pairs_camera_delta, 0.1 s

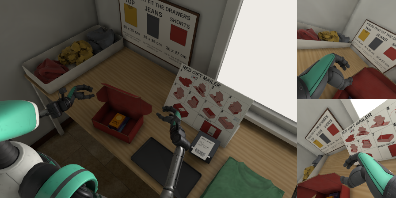R 66 64 1104, -72 -28 64, 68 -49 55, 30, tips 15 24 125, 23 70 125, 7 69 125, -10 40 66, -22 39 59. L -305 -34 1181, 84 -1 55, 41 68 -61, 30, tips 15 -24 124, 24 -69 125, 6 -69 125, -10 -40 66, -22 -39 60. Base. Camera 1854, 1 -65 -76

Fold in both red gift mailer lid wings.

R: position x=-4 y=+0 z=-3 rotation rx=-0.7 ry=-0.1 rz=+3.9 grip=-1 thumb thumb_x=+0 thumb_y=+0 thumb_z=+0 index index_x=+0 index_y=+1 index_z=+0 ring ring_x=+0 ring_y=+1 ring_z=-1 little little_x=+0 little_y=-1 little_z=+0 | L: position x=+0 y=+0 z=+0 grip=+1 thumb thumb_x=+0 thumb_y=+0 thumb_z=+0 index index_x=+0 index_y=+0 index_z=+0 middle middle_x=+0 middle_y=+0 middle_z=+0 ring ring_x=+0 ring_y=+1 ring_z=+0 little little_x=+0 little_y=+0 little_z=+0
